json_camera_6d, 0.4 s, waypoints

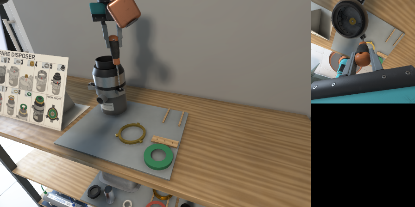R -145 -209 553, 0 83 56, 93 -20 30, 31. Base. Camera 461, 0 -83 -55
{"arm": {"position": [-0.145, -0.209, 0.553], "rotation": [-0.356, -0.519, 0.777, 0.935, -0.197, 0.297], "gripper": 0.031}, "base": [0.000, 0.000, 0.000]}

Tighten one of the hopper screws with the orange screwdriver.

{"arm": {"position": [-0.145, -0.214, 0.550], "rotation": [-0.236, -0.538, 0.809, 0.972, -0.128, 0.199], "gripper": 0.021}, "base": [0.000, 0.000, 0.000]}
